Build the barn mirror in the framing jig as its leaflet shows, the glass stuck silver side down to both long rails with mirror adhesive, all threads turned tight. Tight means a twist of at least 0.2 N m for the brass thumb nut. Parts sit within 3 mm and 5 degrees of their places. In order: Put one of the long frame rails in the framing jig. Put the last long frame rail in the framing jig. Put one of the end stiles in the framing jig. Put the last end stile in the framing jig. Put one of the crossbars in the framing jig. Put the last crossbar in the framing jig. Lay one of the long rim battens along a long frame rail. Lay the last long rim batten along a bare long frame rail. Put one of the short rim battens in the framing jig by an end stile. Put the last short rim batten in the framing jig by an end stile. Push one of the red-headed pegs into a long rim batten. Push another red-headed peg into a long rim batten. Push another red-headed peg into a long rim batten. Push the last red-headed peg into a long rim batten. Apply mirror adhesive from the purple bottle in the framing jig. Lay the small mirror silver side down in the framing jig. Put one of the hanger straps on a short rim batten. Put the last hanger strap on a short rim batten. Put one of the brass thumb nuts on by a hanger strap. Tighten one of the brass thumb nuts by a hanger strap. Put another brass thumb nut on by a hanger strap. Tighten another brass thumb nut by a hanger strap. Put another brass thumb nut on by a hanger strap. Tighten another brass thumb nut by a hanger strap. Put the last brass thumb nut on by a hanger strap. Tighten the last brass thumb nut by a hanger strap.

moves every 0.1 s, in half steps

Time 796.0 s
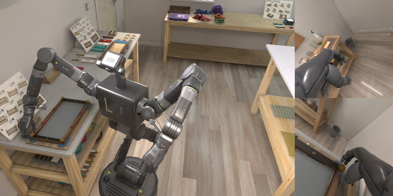C539 R317770486499600500487499401032t514523625i524570626m506570625r490541566l478539559e349661544 L504717388500600500575500566046t515484624i524423625m506423625r490460566l478461560e558646467

R500500500502404501500
R500500500502402501500
R501498498500408500500e471542476
R500500500501444498500
hold
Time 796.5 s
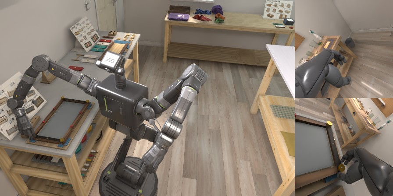C539 R316770486498600499561501420032t515523624i524570626m506570625r490541566l478539559e343668535 L504717388500600500575500566046t515484624i524423625m506423625r490460566l478461560e558646467

R503498499500498500500
hold
R501498498t500503500i500497500m500497500
R499498497501502498500t500505500i500495500m500495500
R499498497502504496500t500505500i500494500m500495500
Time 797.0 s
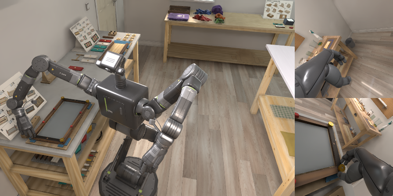C539 R317770486499600499561500421027t515526625i524568626m506567625r490541566l478539559e343668535 L504717388500600500575500566046t515484624i524423625m506423625r490460566l478461560e558646467

R501498498502508496500t500505500i500494500m500495500
R501500498501514498500t500500499i500494500m500495500
R501500498500528500500t500499500i500494500m500495500
R501498498499544502500t500503499i500499499m500499499
R500498500500554500500t502517496i499495498m500495497r500500499l501500499
